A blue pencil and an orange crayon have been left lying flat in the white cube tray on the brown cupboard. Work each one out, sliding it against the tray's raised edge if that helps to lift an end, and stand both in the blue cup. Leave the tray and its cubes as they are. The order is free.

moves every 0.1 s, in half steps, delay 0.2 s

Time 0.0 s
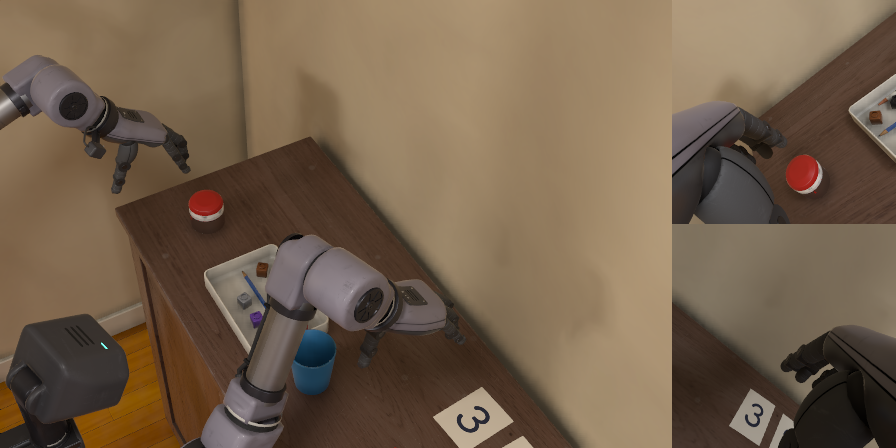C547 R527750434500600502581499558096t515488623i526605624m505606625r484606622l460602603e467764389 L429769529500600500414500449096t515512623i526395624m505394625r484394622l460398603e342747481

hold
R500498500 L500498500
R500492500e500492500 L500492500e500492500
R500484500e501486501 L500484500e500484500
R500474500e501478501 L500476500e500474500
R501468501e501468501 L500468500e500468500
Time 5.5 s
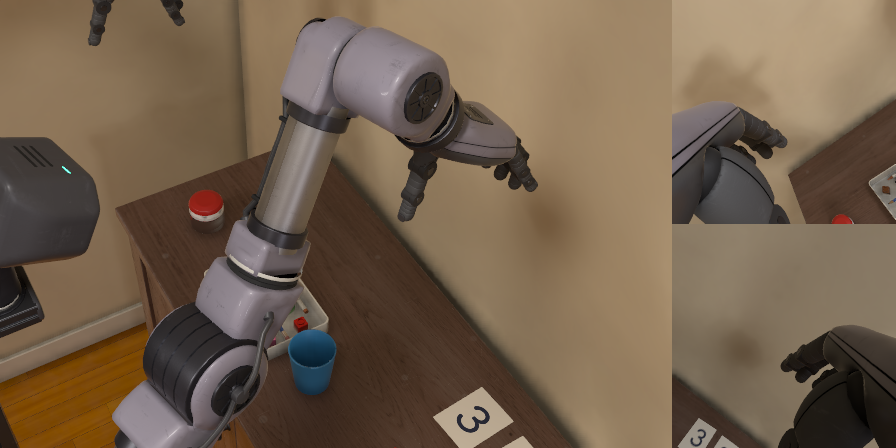C547 R535668419500600502581499558096t515488623i526605624m505606625r484606622l460602603e473682377 L437687515500600500414500449096t515512623i526395624m505394625r484394622l460398603e349665469

B499437499
B499443500
B499453500
B499465500
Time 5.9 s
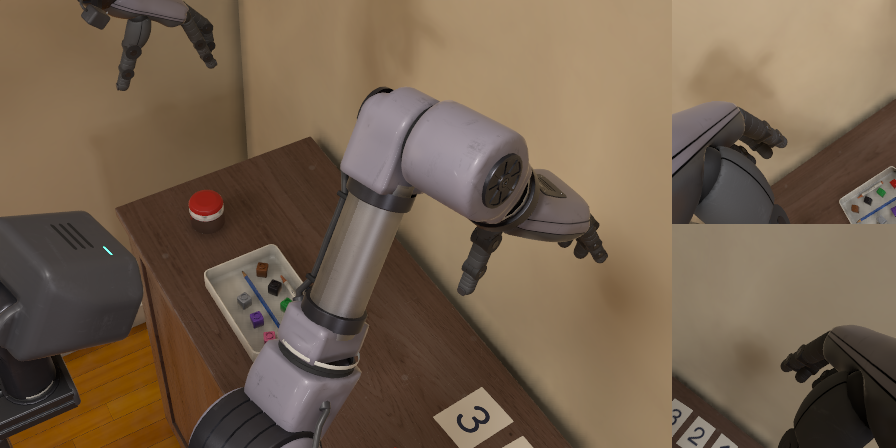C547 R548668396500600502581499558096t515488623i526605624m505606625r484606622l460602603e486682353 L451687491500600500414500450096t515512623i526395624m505394625r484394622l460398603e361665446

B500479500
hold
hold
hold
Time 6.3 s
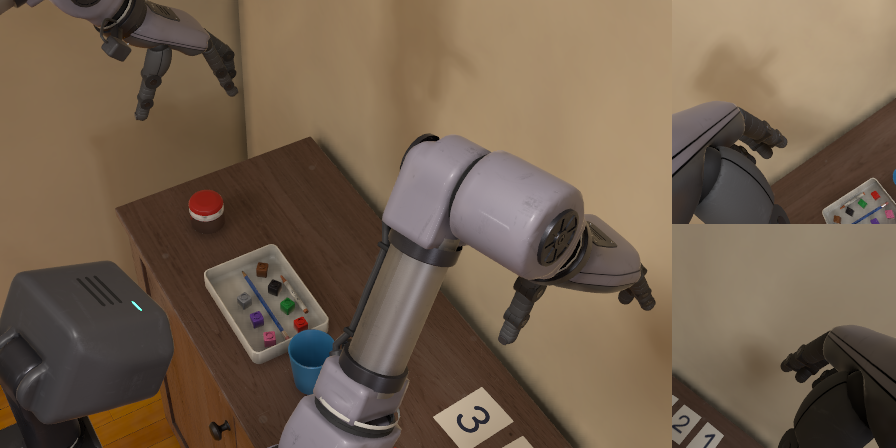C547 R554668384500600502581499558096t515488623i526605624m505606625r484606622l460602603e494682340 L457687480500600500414500450096t515512623i526395624m505394625r484394622l460398603e369665432

hold
hold
hold
hold
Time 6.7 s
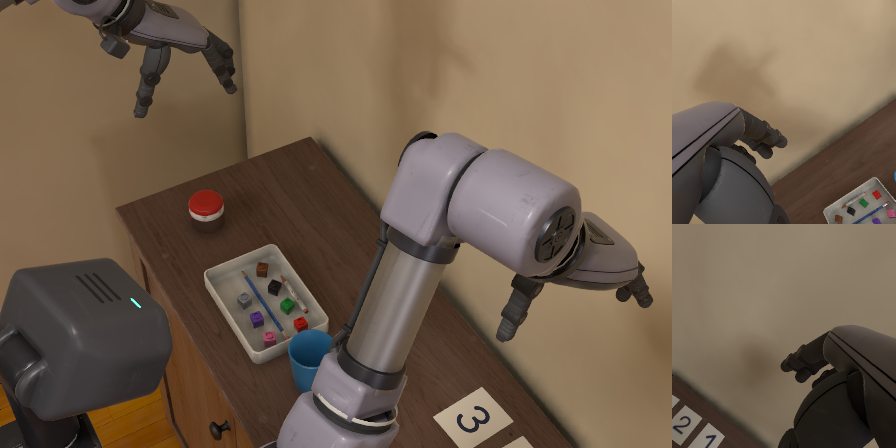C547 R554668385500600502581499558096t515488623i526605624m505606625r484606622l460602603e494682340 L456687481500600500414500450096t515512623i526395624m505394625r484394622l460398603e369665432

Lm500504500
Lm500524497r501516501l501505502
Lm500551480r504544492l506528506
Li500501500m500555456r505562465l512557490
Lm500535456r503548448l511558461
Lm500513473r501522457l506533454
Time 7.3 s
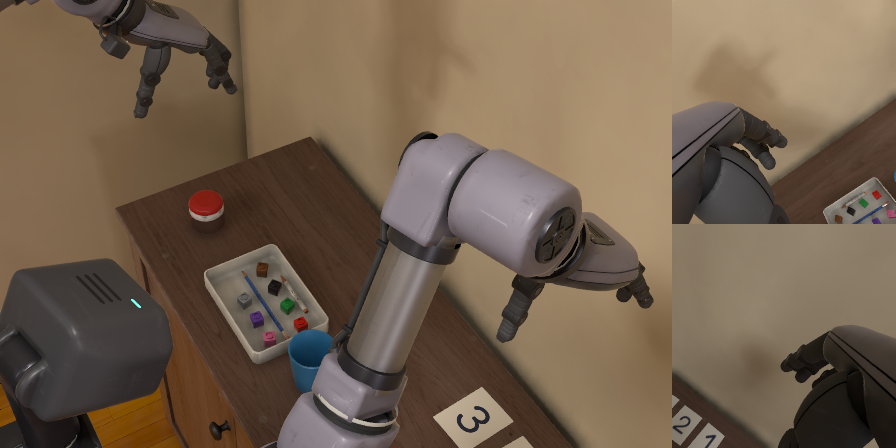C547 R554668385500600502581499558096t515488623i526605624m505606625r484606622l460602603e494682340 L457687481500600500414500450089t515512623i526395624m505421621r486413622l462407607e369665432

Li500499500l501507469
Lm500501495r500501493l499498488
Lr500499496l500500495
L503502500r500499497
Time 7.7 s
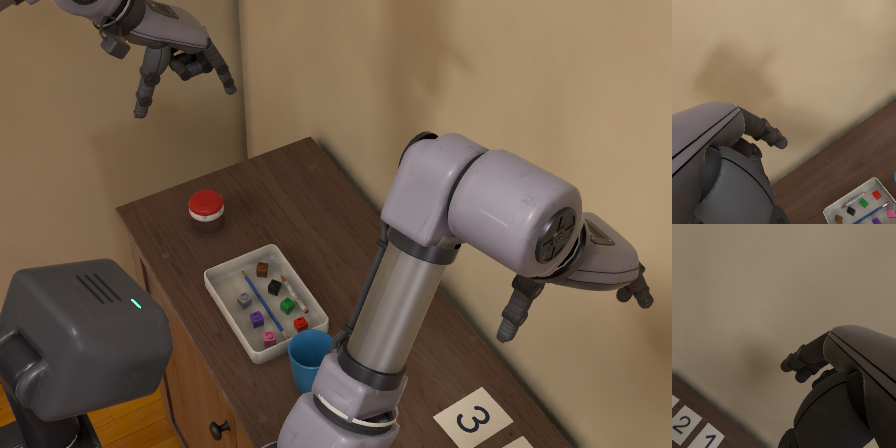C547 R554668385500600502581499558096t515488623i526605624m505606625r484606622l460602603e494682340 L457687481500600500414500449071t515512623i526395624m505457578r489461570l473462564e369665432

L508506503500502497500
L521512507501502496500
L534520511503504492500
L547530513503506489500
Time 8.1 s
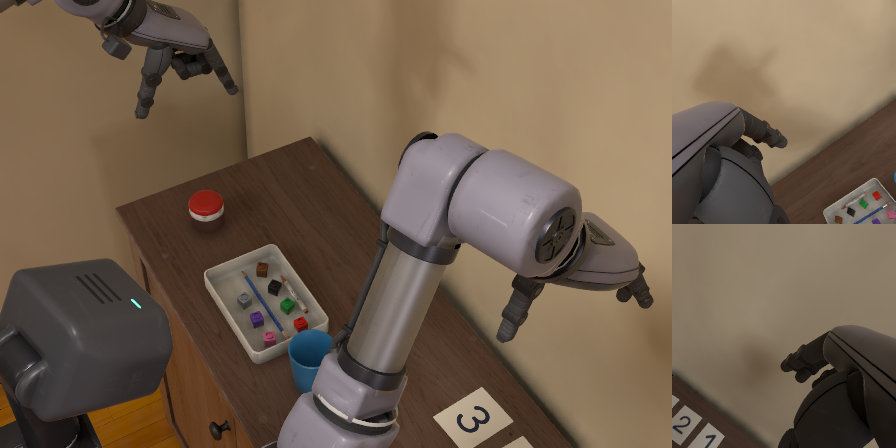C547 R554668385500600502581499558096t515488623i526605624m505606625r484606622l460602603e494682340 L457687481501600500413500450072t515512623i526395625m505457574r489460566l473462560e369665432

L558540516503506486500
L565546517504506482500
L571552520506506480500
L576560520506504477500
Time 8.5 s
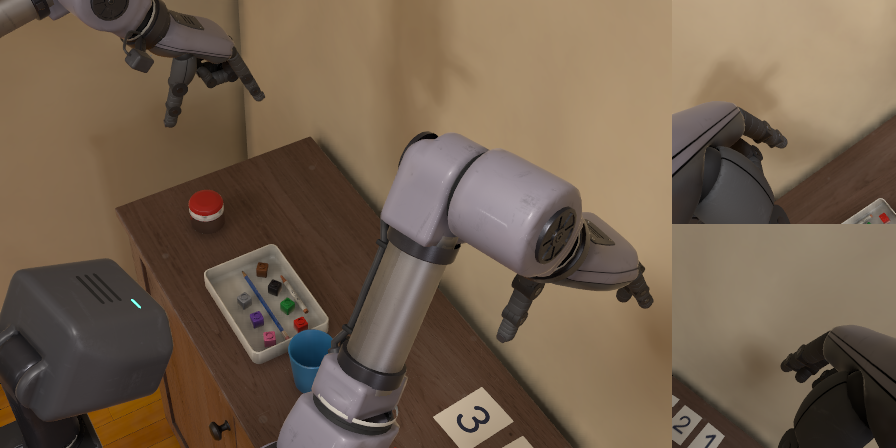C547 R554668385500600502581499558096t515488623i526605624m505606625r484606622l460602603e494682340 L467693483507600502412507453071t515512623i526395625m505457574r489460566l473462559e373666435

L579564523506502475500
L579572523504500470500
L575576524504496470500
L568584526504492470500
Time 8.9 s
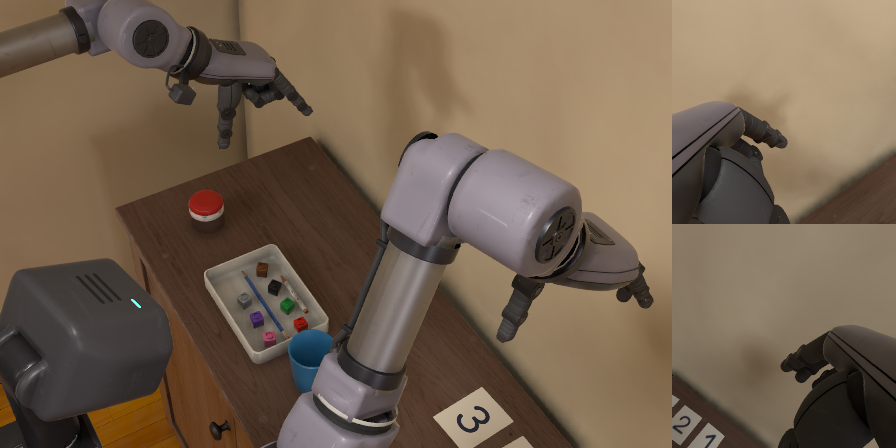C547 R554668385500600502581499558096t515488623i526605624m505606625r484606622l460602603e494682340 L482705488522597505413522456071t515512623i526395625m505457574r489460566l473462559e378669441

L556584528506486472500
L545590531506482472500
L534592534507478473500
L518596535507474476500
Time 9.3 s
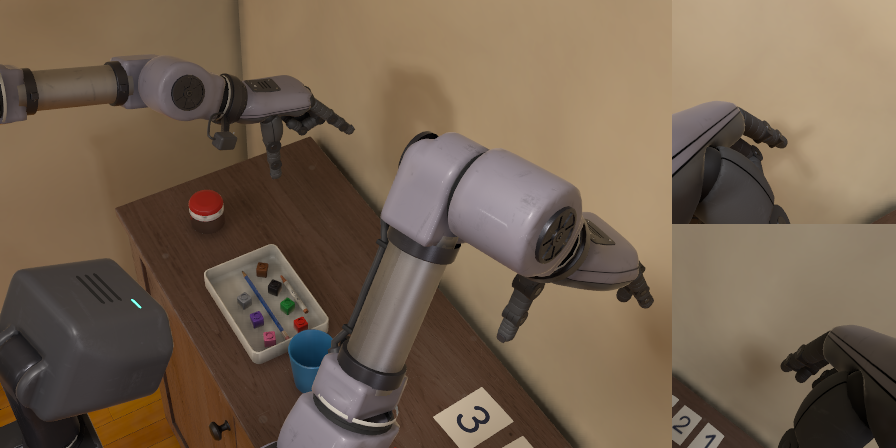C547 R554668385500600502581499558096t515488623i526605624m505606625r484606622l460602603e494682340 L497720493540591509421539453071t515512623i526395625m505457574r489460566l473462559e384675448

L504596535509470480500
L487598535509466486500
L473598532510464490500
L460592531510464493500
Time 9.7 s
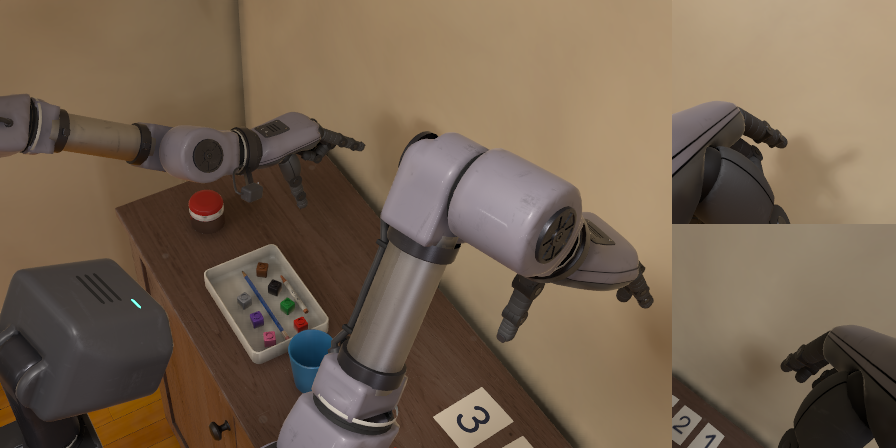C547 R554668385500600502581499558096t515488623i526605624m505606625r484606622l460602603e494682340 L502739500552583521438553443071t515512623i526395625m505457574r489460566l473462559e389684455

L450586527511464497500
L442584524513464501500
L438576517511466506500
L436568512510468507500
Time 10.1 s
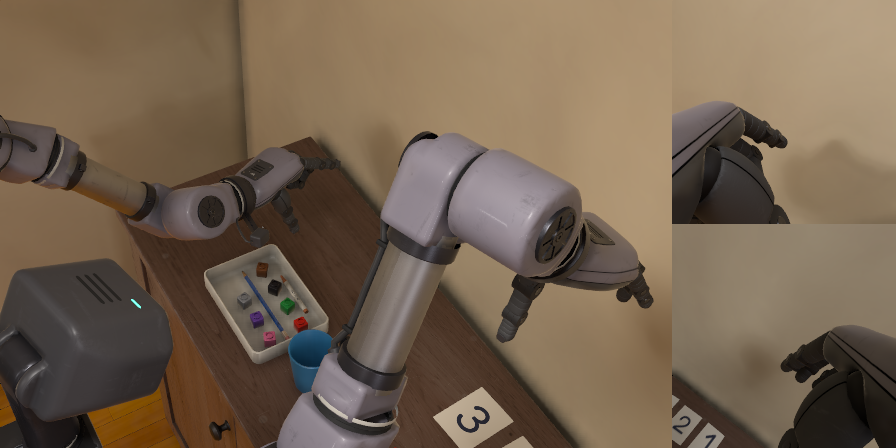C547 R554668385500600502581499558096t515488623i526605624m505606625r484606622l460602603e494682340 L494758507549578539456561434071t515512623i526395625m505457574r489460566l473462559e392693461

L438558508510470507500
L442550504511474509500
L450538501508480509500
L459528501506484509500
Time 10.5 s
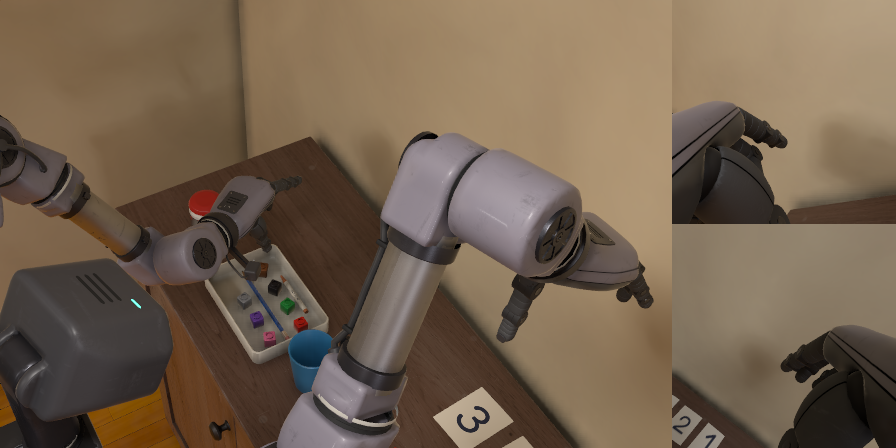C547 R554668385500600502581499558096t515488623i526605624m505606625r484606622l460602603e494682340 L481772511535576555469564430071t515512623i526395625m505457574r489460566l473462559e393700464

L469520500504486507500
L483512500
L493506499501496501500
L497502500
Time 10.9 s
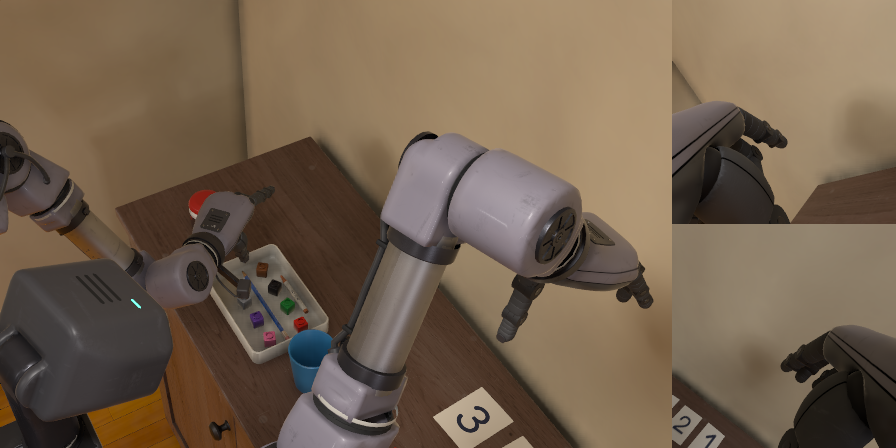C547 R554668385500600502581499558096t515488623i526605624m505606625r484606622l460602603e494682340 L472778511524575562474566430071t515512623i526395625m505457574r489460566l473462559e394703466

hold
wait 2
L499498501
L493492507501498499500
L482482515503494500500
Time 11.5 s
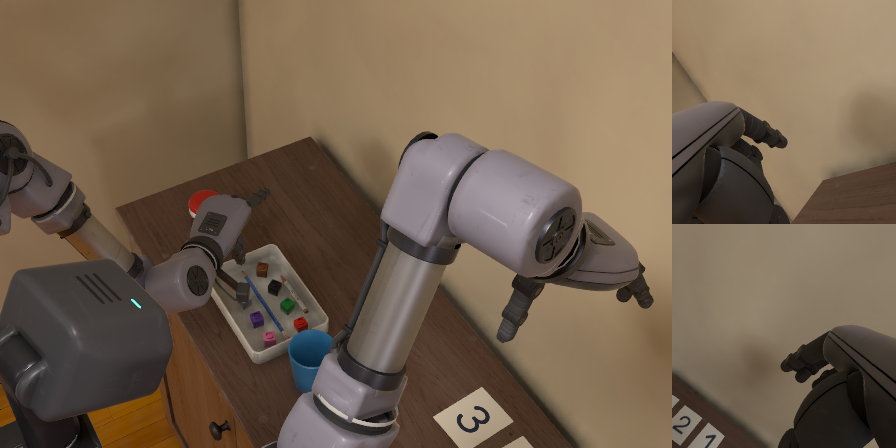C547 R554668385500600502581499558096t515488623i526605624m505606625r484606622l460602603e494682340 L471779511523574563475567430071t515512623i526395625m505457574r489460566l473462559e394704466

L470472527504490499500
L457464534503488497500
L445458541501484496500
L436458541501482496500
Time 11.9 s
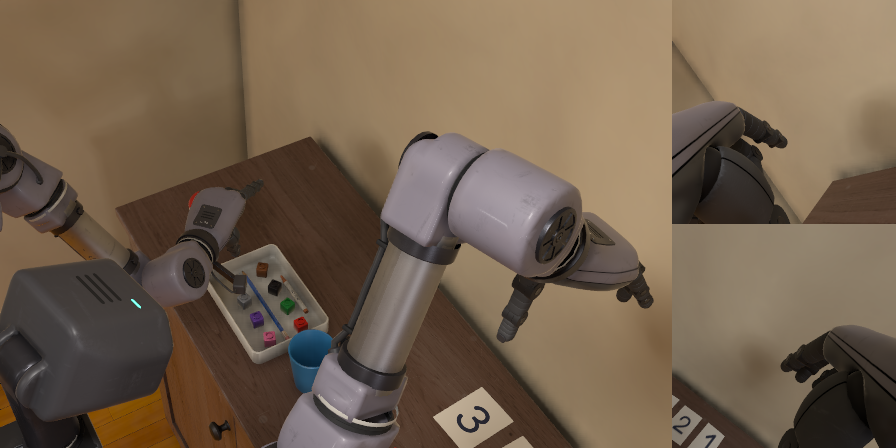C547 R554668385500600502581499558096t515488623i526605624m505606625r484606622l460602603e494682340 L467776514520573565478568430071t515512623i526395625m505457574r489460566l473462559e389705466

L431462541501480496500
L425468538499480496500
L426476534494480494500
L429486528490482493500
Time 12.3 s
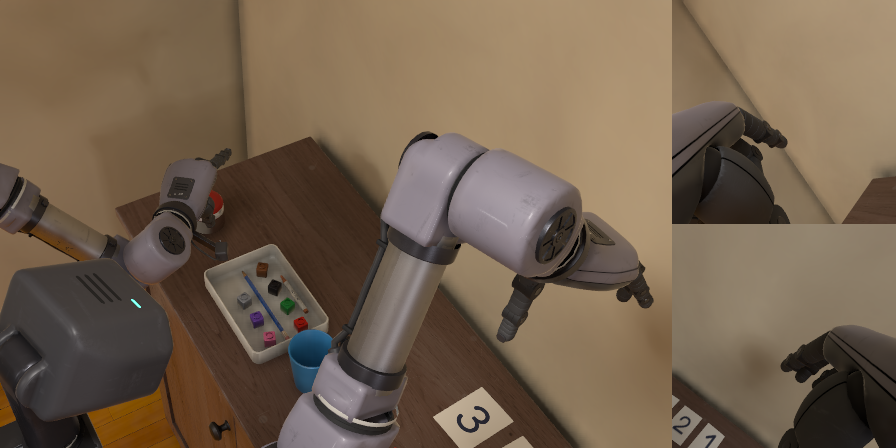C547 R554668385500600502581498558096t515488623i526605624m505606625r484606622l460602603e494682340 L455767523514572567489569428071t515512623i526395625m505457574r489460566l473462559e372711466

L439498518489484491500
L450508510486488491500
L467516501486492491500
L483522497484496493500
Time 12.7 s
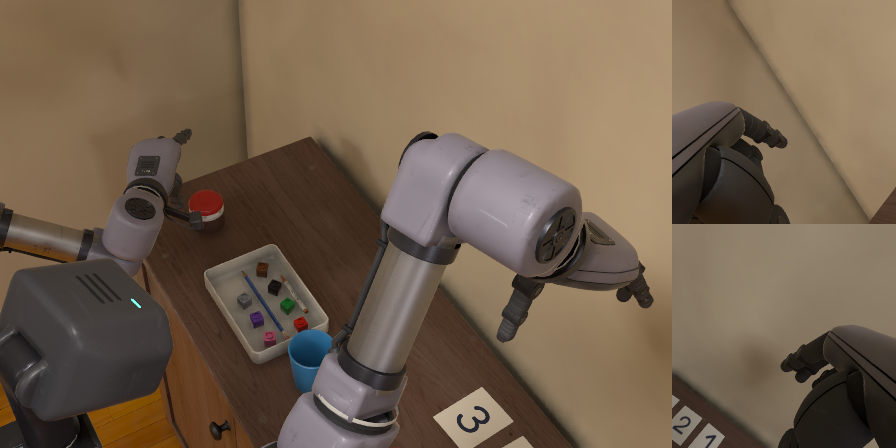C547 R554668385500600502581499558096t515488623i526605624m505606625r484606622l460602603e494682340 L440764529509576564501564423071t515512623i526395625m505457574r489460566l473462559e355730464

L497524492483500491500e509612480
L510522487484504493500e523608480
L521520485486506491500
L526516483489506491500
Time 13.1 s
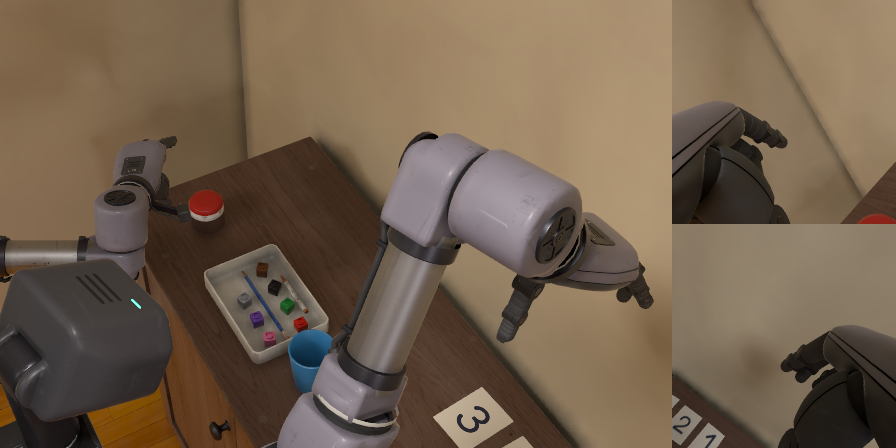C547 R554668385500600502581499558096t515488623i526605624m505606625r484606622l460602603e494682340 L436768528512583555507554416071t515512623i526395625m505457574r489460566l473462559e353753460

L528512483490508493500
L527508485493508496500
L521506490494506497500
L513504493
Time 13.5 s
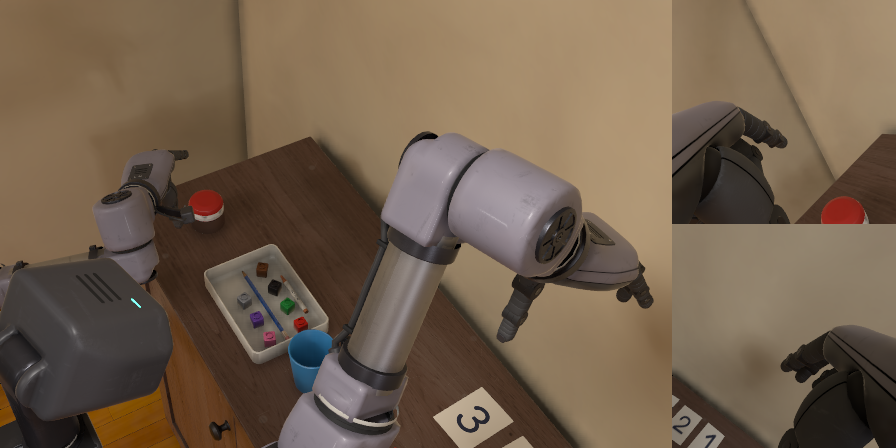C547 R554668385500600502581499558096t515488623i526605624m505606625r484606622l460602603e494683340 L441772524519587546506546411071t515512623i526395625m505457574r489460566l473462559e359771457

L506500497499502499500
hold
hold
hold
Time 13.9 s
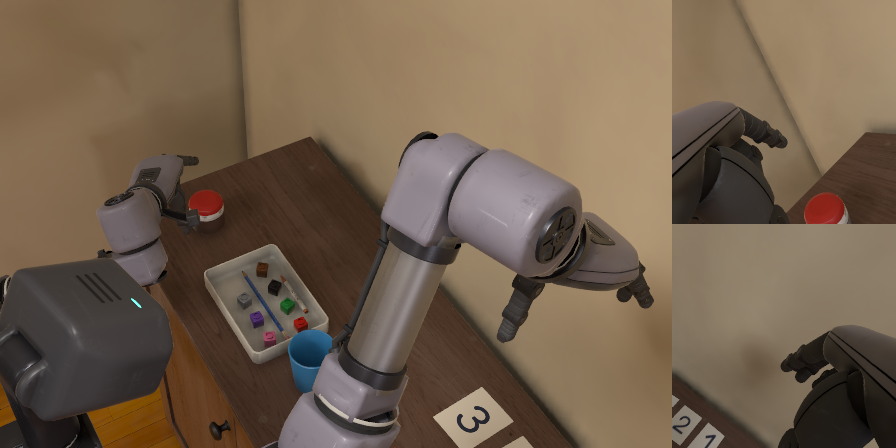C547 R554668385500600502581499558096t515488623i526605624m505606625r484606622l460602603e494683340 L445772522522588543504543410071t515512623i526395625m505457574r489460566l473462559e364776455

L506506497497494500500
L518510493493490501500
L544518482487484501500
L561524476483478503500
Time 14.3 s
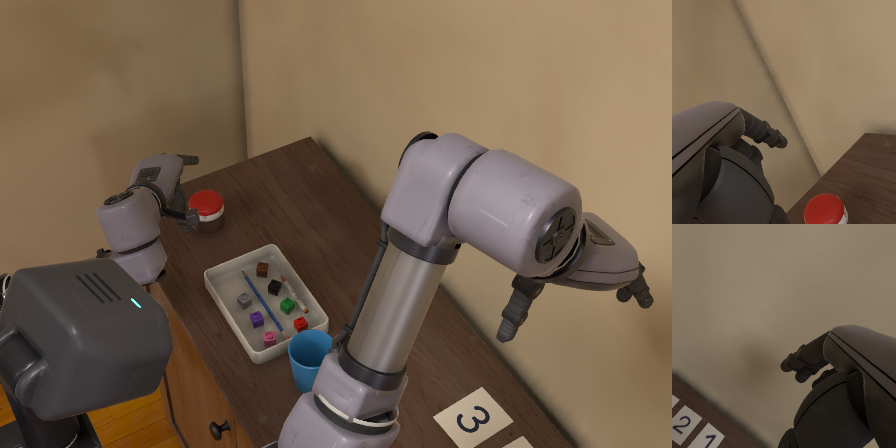C547 R554668385500600502581499558096t515488623i526605624m505606625r484606622l460602603e494682340 L445772522521588543504543410071t515512623i526395625m505457574r489460566l473462559e366778455

L572530471477472503500
L575532468476470504500
L576532466475470506500
L578532468475470506500
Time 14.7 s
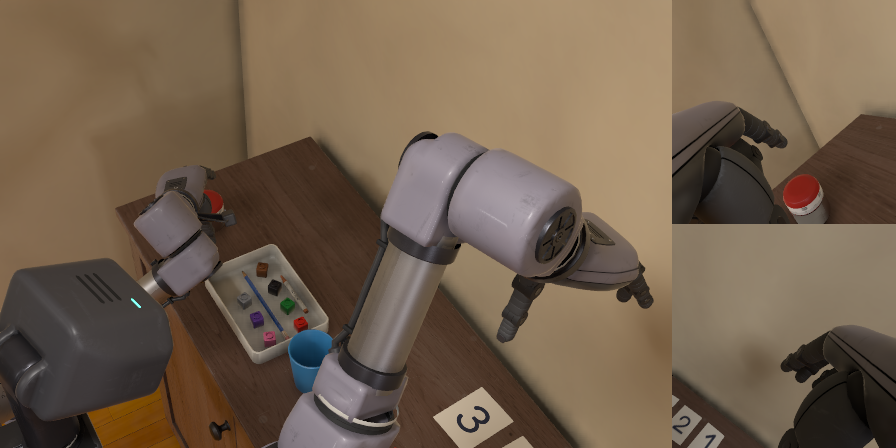C547 R554668385500600502581499558096t515488623i526605624m505606625r484606622l460602603e494682340 L455777518515593535517532407071t515512623i526395625m505457574r489460566l473462559e401795445

L578532468476470504500
L574532469476470504500
L575532468476470504500
L572532471476470504500
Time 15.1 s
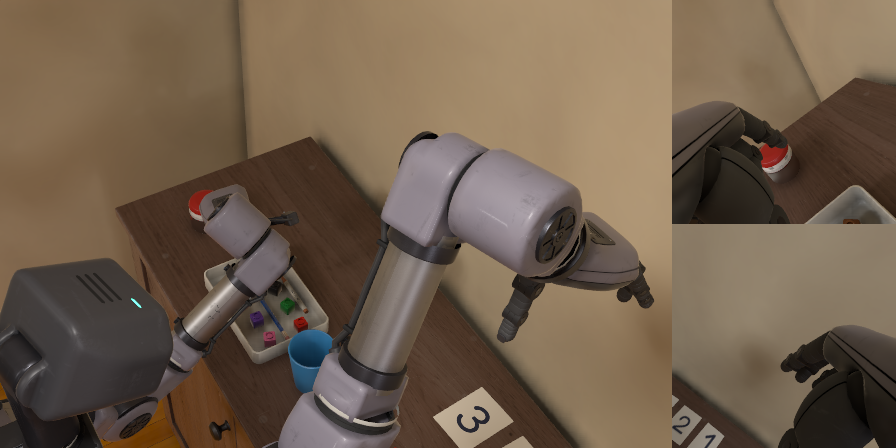C547 R554668385500600502581498558096t515488623i526605624m505606625r484606622l460602603e494683340 L470784511507598520536516408071t515512623i526395625m505457574r489460566l473462559e430792435

L564534473480476503500
L550538479483480503500
L530542487490488501500
L513542496
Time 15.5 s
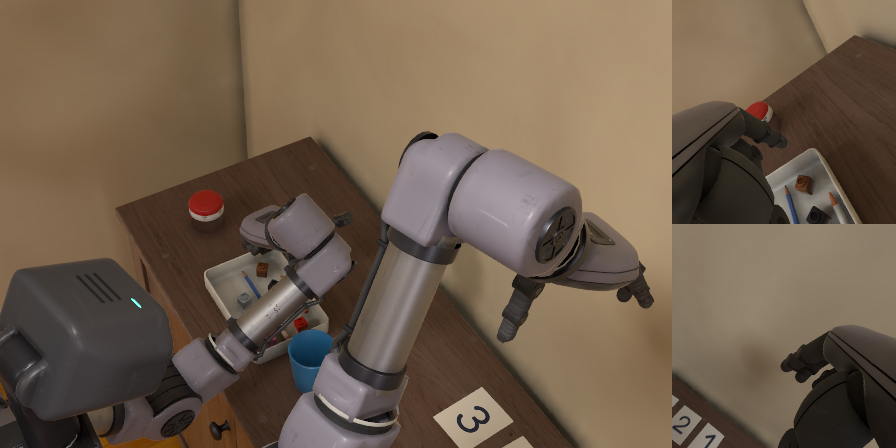C547 R554668385500600502581498558096t515488623i526605624m505606625r484606622l460602603e494683340 L484791504501600504554503416071t515512623i526395625m505457574r489460566l473462559e446782430

L501536499
L499524499500500500500
L501510501
L501504501
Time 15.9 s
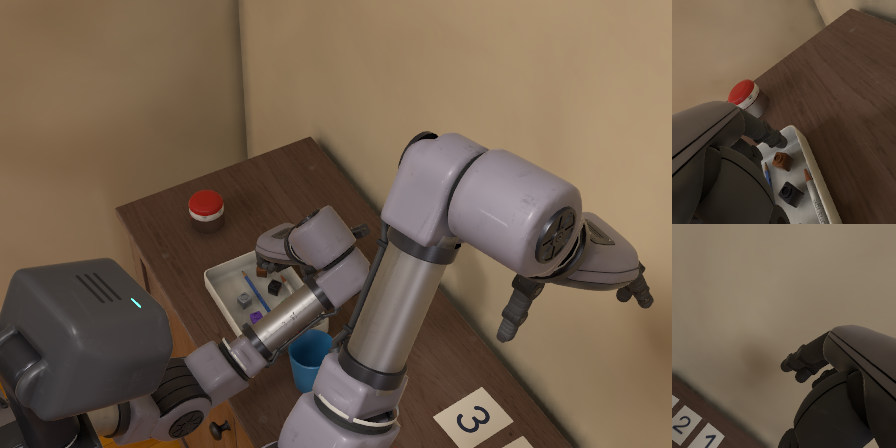C547 R554668385500600502581499558096t515488623i526605624m505606625r484606622l460602603e494683340 L488799502500600500558500419071t515512623i526395625m505457574r489460566l473462559e448781429

hold
hold
L499506501
L499512501
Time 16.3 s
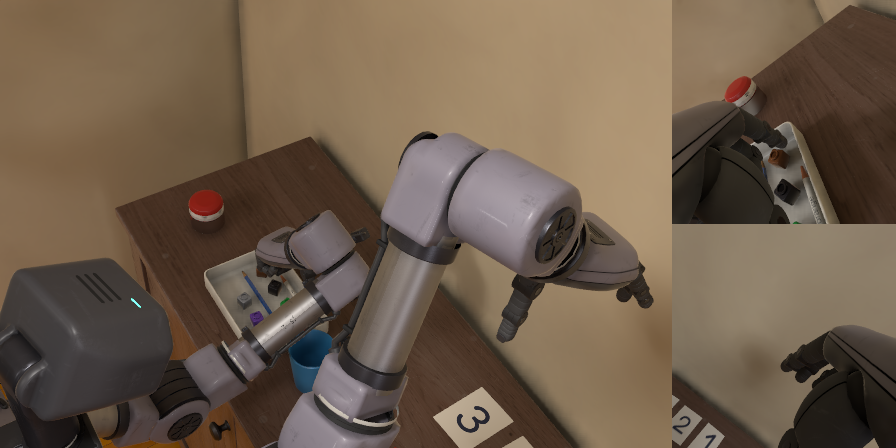C547 R554668385500600502581499558096t515488623i526605624m505606625r484606622l460602603e494682340 L488800502500600500558500419071t515512623i526395625m505457574r489460566l473462559e448781429

L496522501499498499500
L496528501
L496532501
L497528500
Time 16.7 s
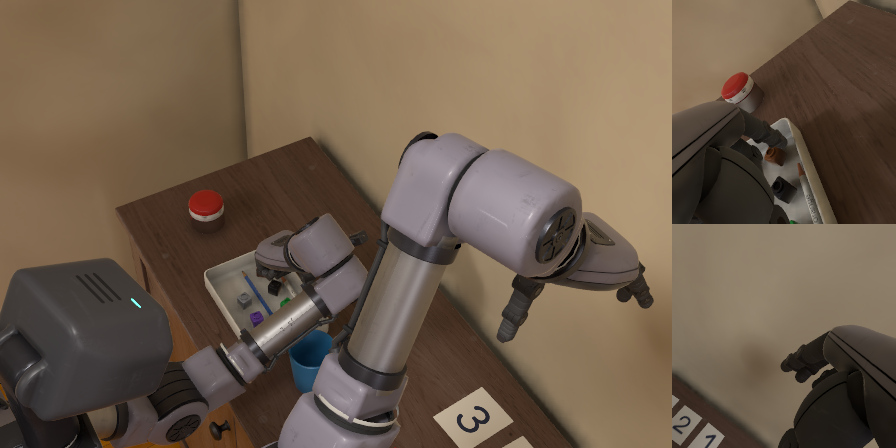C547 R554668385500600502581499558096t515488623i526605624m505606625r484606622l460602603e494683340 L488804502501600499559499419071t515512623i526395625m505457574r489460566l473462559e447782429

L499524501
L500518500
L500512500
L500506500
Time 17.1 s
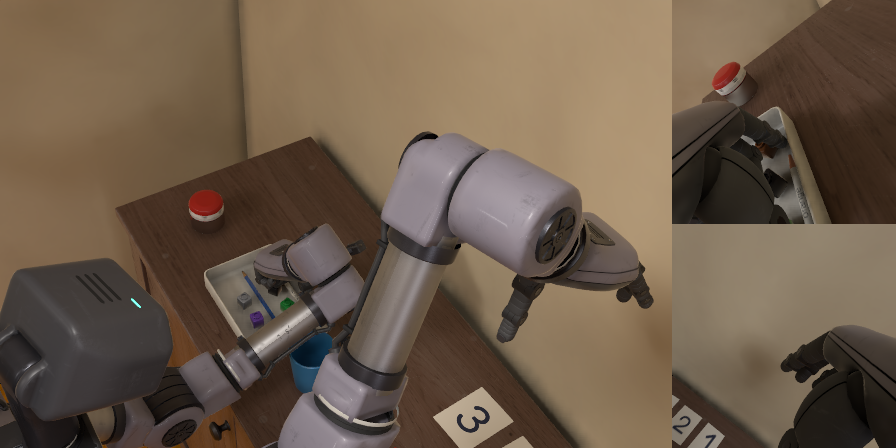C547 R554668385500600502581499558096t515488623i526605624m505606625r484606622l460602603e494683340 L487809502501600499559499419071t515512623i526395625m505457574r489460566l473462559e446784428

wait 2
L500500500
hold
Lt500498501i500502501
Lt500495501i500505501
L501502501
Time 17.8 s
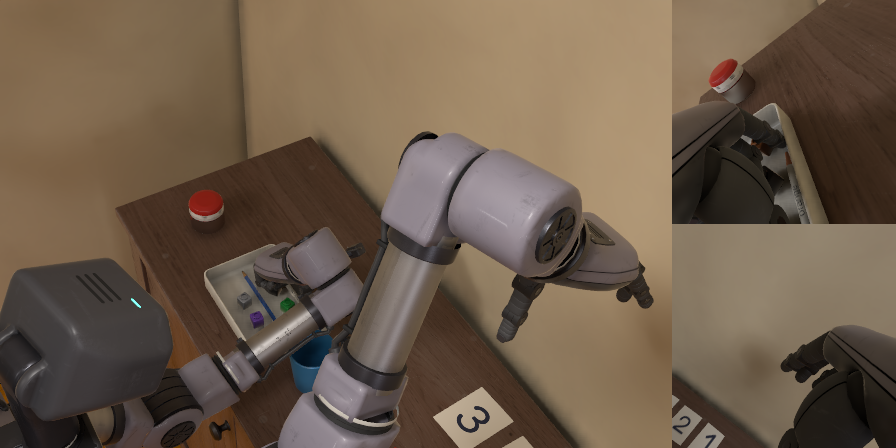C547 R554668385500600502581499558096t515488623i526605624m505606625r484606622l460602603e494683340 L487810502501600499559499419071t515512623i526395625m505457574r489460566l473462559e445785428

Lt500493501i500505500
Li500506500
hold
Lt500501501i500503501
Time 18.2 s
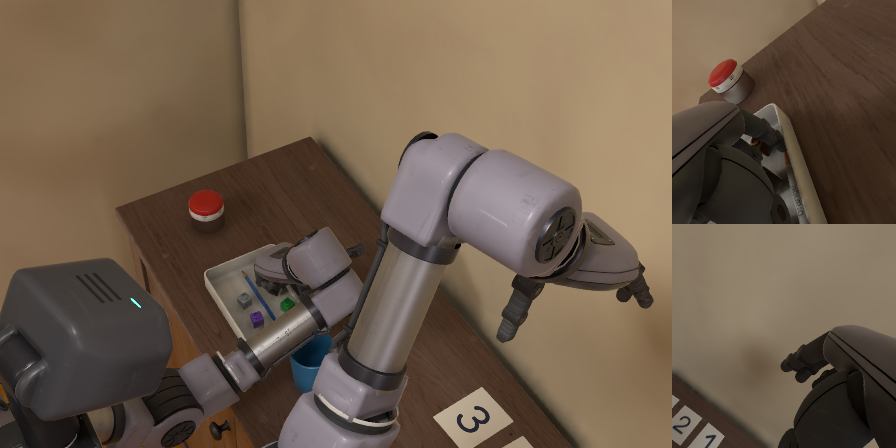C547 R554668385500600502581499558096t515488623i526605624m505606625r484606622l460602603e494683340 L487810503501600499559499419063t515506624i525401625m505457574r489460566l473462559e445785428

L500502497m500500499r500500499l500500499
L500504497t500500501m500500498r500500498
hold
L500506500l500500499
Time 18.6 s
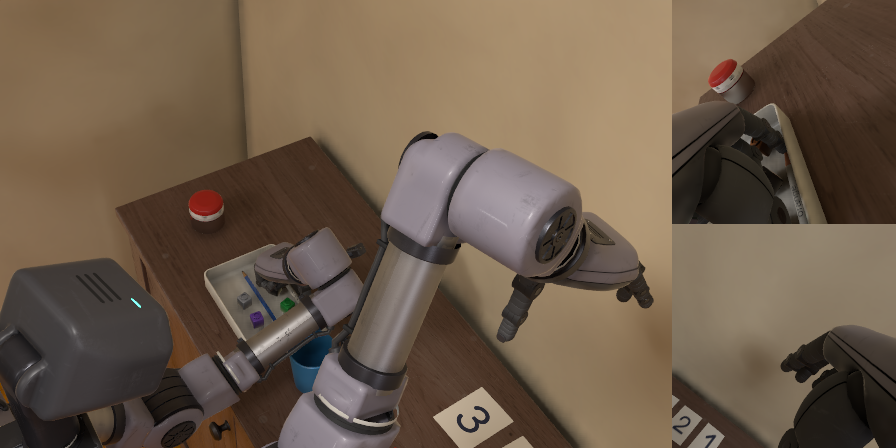C547 R554668385500600502581499558096t515488623i526605624m505606625r484606622l460602603e494683340 L487810502501600500559499419063t515507625i525402626m505457574r489460566l473462559e445785428

Lm500500499r500500499
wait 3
L499504499
hold
hold
L499506499
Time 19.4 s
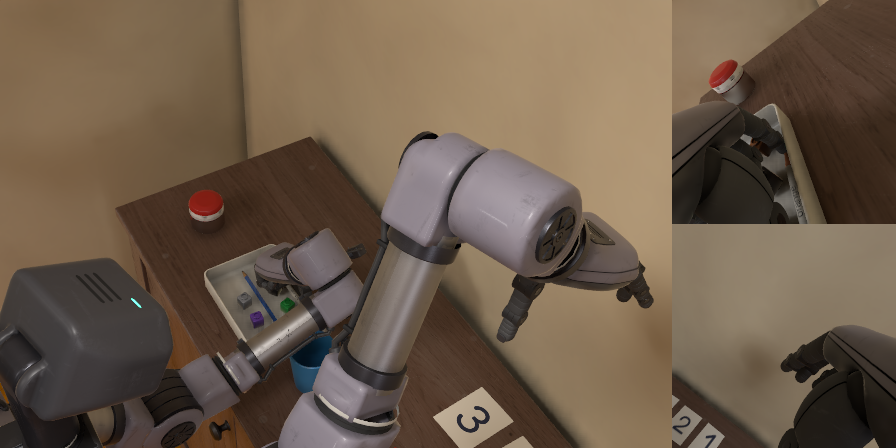C547 R554668385500600502581499558096t515488623i526605624m505606625r484606622l460602603e494683340 L487811503501600500559500419063t515507624i525402626m505457572r489460564l473462558e445785428

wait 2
L500500500
hold
L500496500
L499492499
L500490500
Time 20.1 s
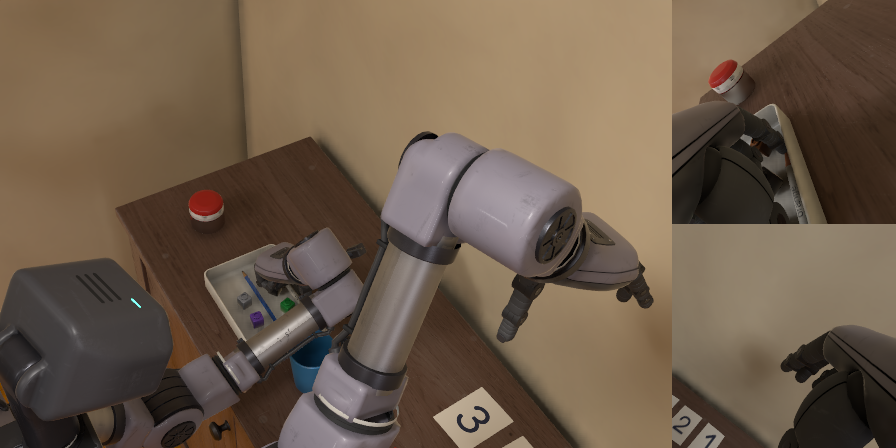C547 R554668385500600502581499558096t515488623i526605624m505606625r484606622l460602603e494683340 L487810503501600500559499419063t515507624i525402626m505457572r489460564l473462558e445785428

L500488500
L500486500
L499486501
L499492501
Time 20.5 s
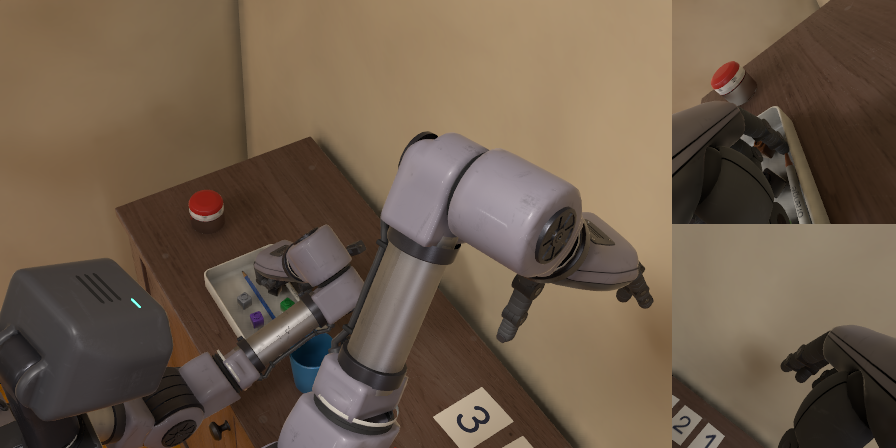C547 R554668385500600502581499558096t515488623i526605624m505606625r484606622l460602603e494682340 L487809502501600499559499419063t515508624i525403626m505457572r489460564l473462558e446784428

hold
hold
L500494500
L500486500
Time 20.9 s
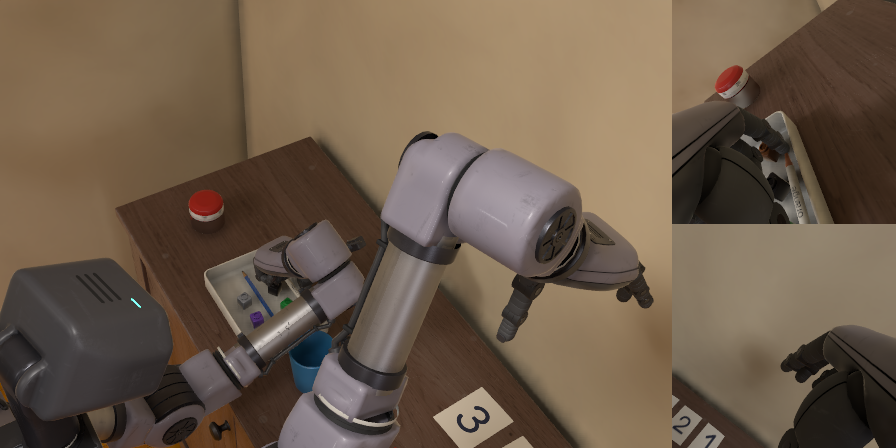C547 R554668385500600502581499558096t515488623i526605624m505606625r484606622l460602603e494682340 L487807503501600499559499419063t515508624i525403626m505457572r489460564l473462558e446784428

L500474500
L503466500500502500500
L510466501499506501500
L518470501499512501500
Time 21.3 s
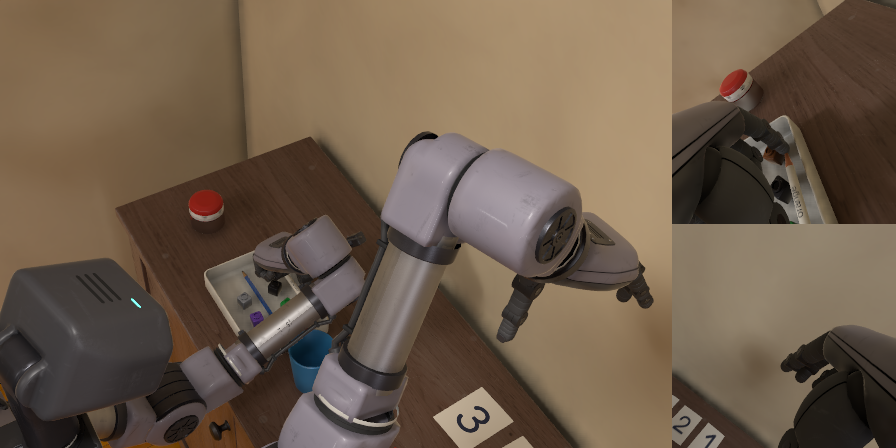C547 R554668385500600502581499558096t515488623i526605624m505606625r484606622l460602603e494682340 L487803503501600499559499419063t515508624i525403626m505457572r489460564l473462558e446783429

L530484502500522500500
L541494502500530500500
L549502502500534500500
L554502503500538500500
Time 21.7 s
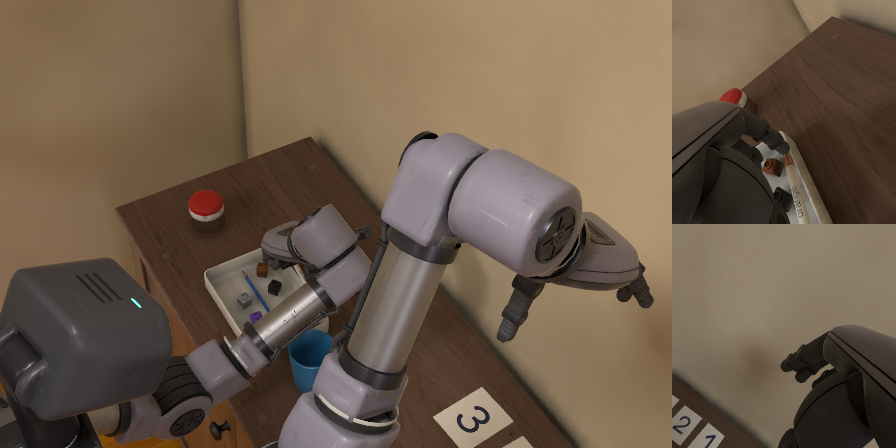C547 R554668385500600502581499558096t515488623i526605624m505606625r484606622l460602603e494683340 L492798503500600499549499413063t515508624i525403626m505457572r489460564l473462558e449780429

L554502503501538499500
L551502503501536499500
L545508503500532500500t501498500
L537516503500526500500
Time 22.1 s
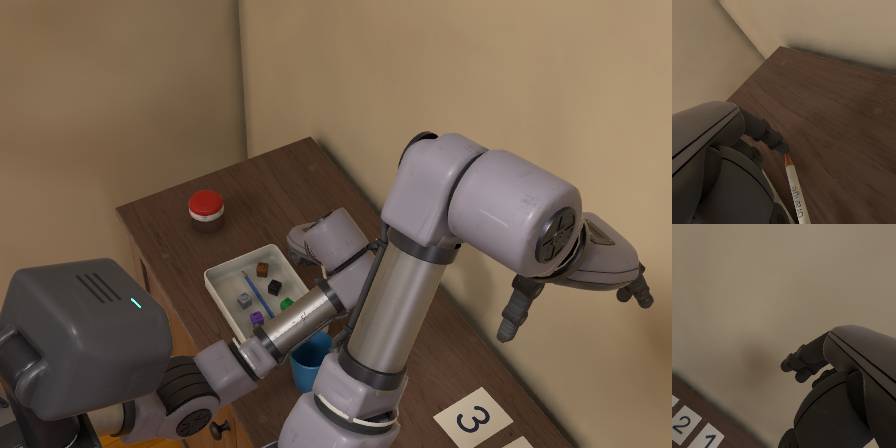C547 R554668385500600502581499558096t515488623i526605624m505606625r484606622l460602603e494683340 L502799503500600499525499403063t515508624i525403626m505457572r489460564l473462558e452777428

L521526501501516499500
L508536500t500499501
L501542499
L500540500500500500500t500497501i500502500
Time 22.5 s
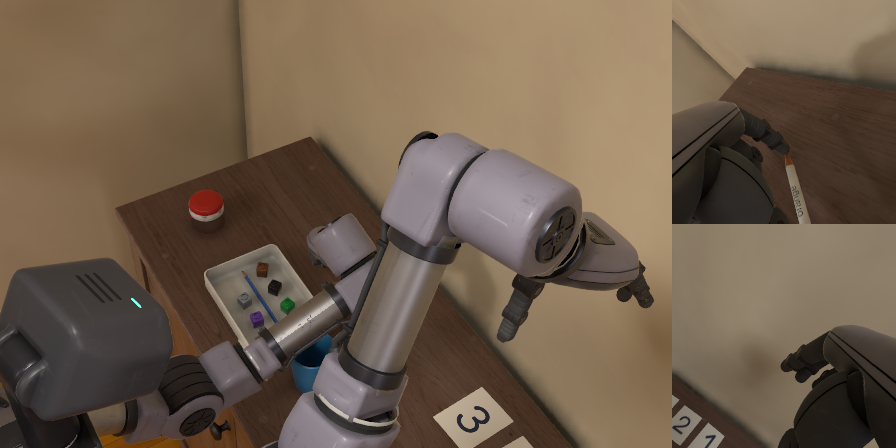C547 R554668385500600502581499558096t515488623i526605624m505606625r484606622l460602603e494683340 L509803504499600499510499400062t516507624i525403626m505457572r489460564l473462558e453776427

L500534500
L499524501
L499514501t500498500
L500508500
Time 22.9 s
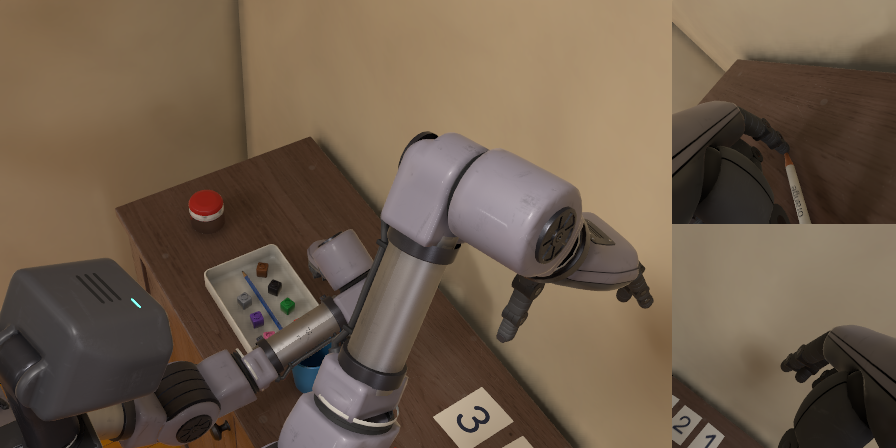C547 R554668385500600502581499558096t515488623i526605624m505606625r484606622l460602603e494682340 L509810504499600499510499400062t515507625i525403626m505457572r489460564l473462558e452778426

Lt499499500
hold
L500502500
Lt500497501i500503501
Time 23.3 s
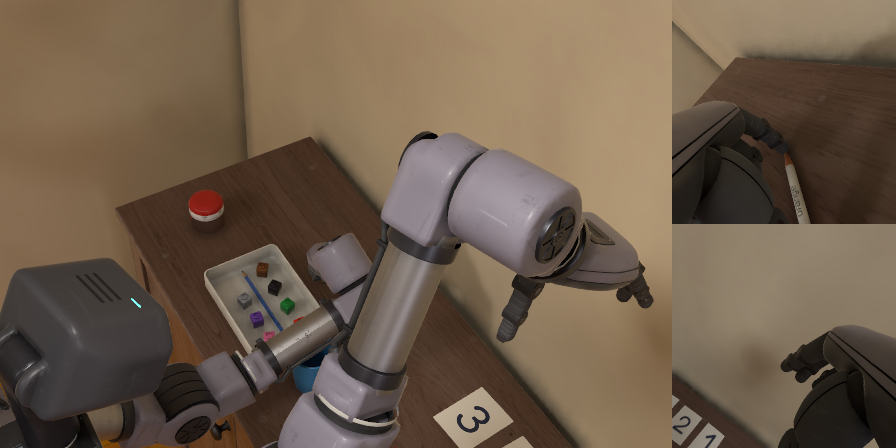C547 R554668385500600502581499558096t515488623i526605624m505606625r484606622l460602603e494682340 L509811504499600499510499400062t515507624i525402626m505457572r489460564l473462558e451779426

hold
Lt501497501i500503500
Lt500499500i500501500
Lt500501500i500500499
Li500499500
Lt500501500
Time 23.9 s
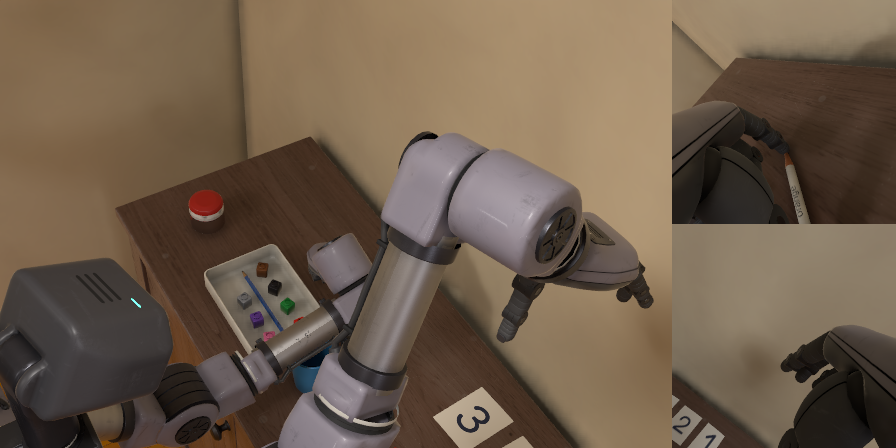C547 R554668385500600502581499558096t515488623i526605624m505606625r484606622l460602603e494683340 L509811504499600500510500400062t515507624i525403625m505457572r489460564l473462558e451779426

Lt500501500i500498501
hold
Lt500504499i500494499
Lt500503499i500494498m500500501r500500501l500500501
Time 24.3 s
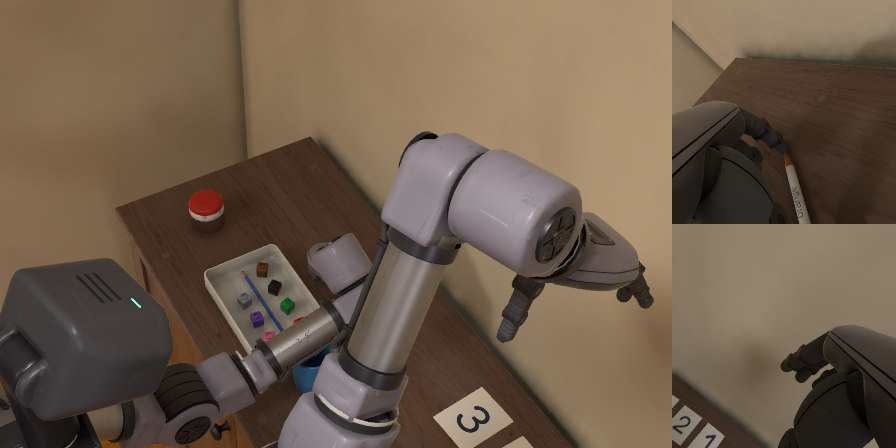C547 R554668385500600502581499558096t515488623i526605624m505606625r484606622l460602603e494683340 L509811504499600499510500400064t514508624i525401626m505457572r489460564l473462558e451779426

Li501494498m500500502r500500502
Lt501500500
Ll500500501
hold
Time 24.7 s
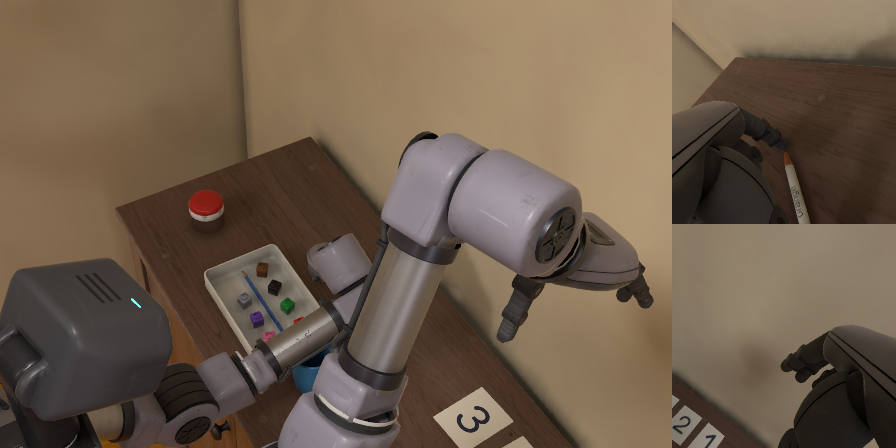C547 R554668385500600502581499558096t515488623i526605624m505606625r484606622l460602603e494683340 L509812504499600499510499400070t514511623i526395624m505457573r489460565l473462559e451779426

L500496500i500501501
L500492500i500502501
L500484500
L500480500
L500480500
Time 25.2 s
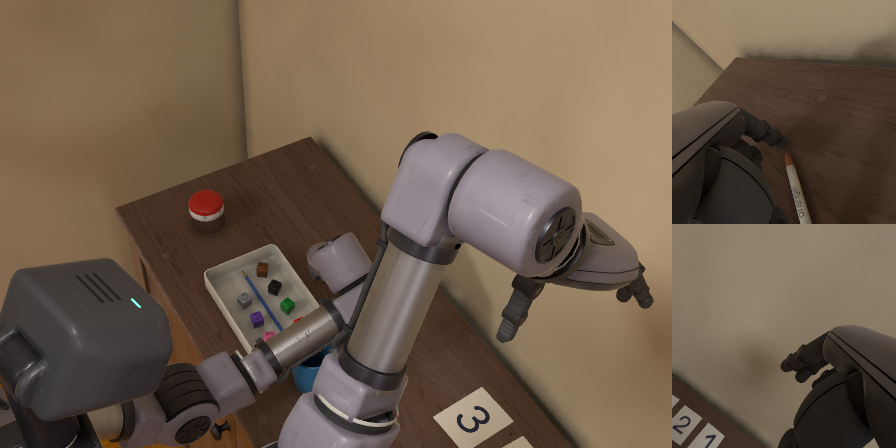C547 R554668385500600502581499558096t515488623i526605624m505606625r484606622l460602603e494682340 L509811504499600499510499400070t515511623i526395624m505457574r489460566l473462559e452779426

hold
hold
hold
hold
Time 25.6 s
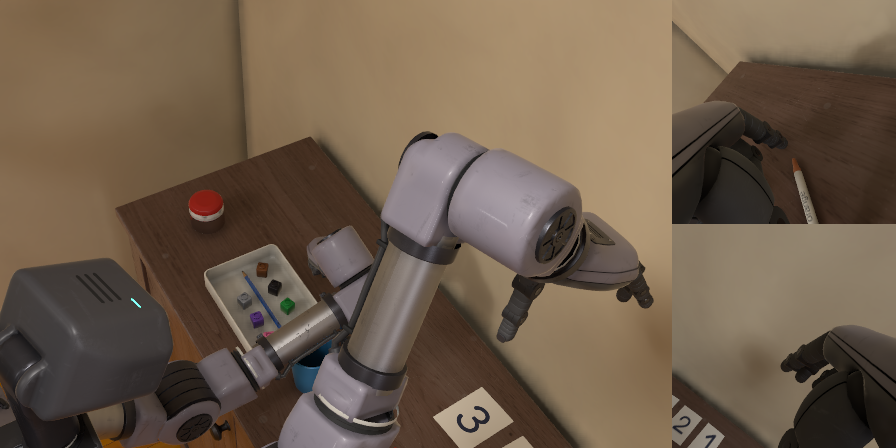C547 R554668385500600502581499558096t515488623i526605624m505606625r484606622l460602603e494682340 L509808504499600499510499400070t515511623i526396625m505457574r489460566l473462559e452778426

L501500501500506500500t500493501i500503501
L500500503500512500500t500490501i499507501
L500498506500522500500t500488501i499510501
L500496506500532500500t500489497i499510500
L501498507500538500500t500489491i499509496
